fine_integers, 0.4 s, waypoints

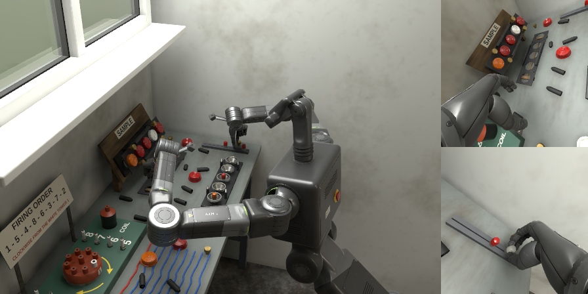R 511 -448 53, 1 -6 -100, 24 -97 6, 10, tips 15 33 124, 24 59 125, 6 57 125, -9 41 58, -21 41 52. L 540 121 154, 0 0 -100, -87 50 0, 74, tips 15 -2 124, 24 -91 125, 6 -91 125, -10 -40 66, -21 -39 60. Base. Camera -294 1261 1132, 39 -77 -51, -88 -47 2
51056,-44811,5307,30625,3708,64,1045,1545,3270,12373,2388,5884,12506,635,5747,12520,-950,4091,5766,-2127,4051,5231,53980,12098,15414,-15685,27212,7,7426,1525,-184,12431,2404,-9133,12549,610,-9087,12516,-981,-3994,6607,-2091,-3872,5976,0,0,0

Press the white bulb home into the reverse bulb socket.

50367,-42700,8890,29976,7699,133,0,1690,4824,11828,2223,5052,12223,606,4892,12108,-1023,4351,5549,-2129,4144,5144,53961,12104,15427,-15685,27211,1,7451,1534,-194,12434,2402,-9153,12548,606,-9106,12517,-987,-3999,6604,-2062,-3865,5981,-6,6,-2
